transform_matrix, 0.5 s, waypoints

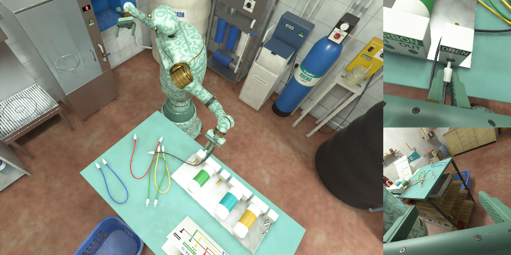R 331 -286 242, 33 89 -31, 86 -41 -29, 110. L 7 599 39, 54 33 -77, 51 -86 -1, 14. Base. Camera 354 1061 1186, -23 -47 -85, -95 29 9
right matrix: 0.389 0.862 0.326 0.331 0.168 -0.414 0.894 -0.286 0.906 -0.293 -0.306 0.242; gripper: 0.110
left matrix: 0.662 0.515 0.545 0.007 0.392 -0.857 0.333 0.599 0.639 -0.007 -0.770 0.039; gripper: 0.014
base: 0.000 0.000 0.000

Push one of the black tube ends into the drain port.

left matrix: 0.661 0.515 0.546 0.017 0.392 -0.857 0.334 0.605 0.640 -0.007 -0.769 0.039; gripper: 0.000
base: 0.000 0.000 0.001
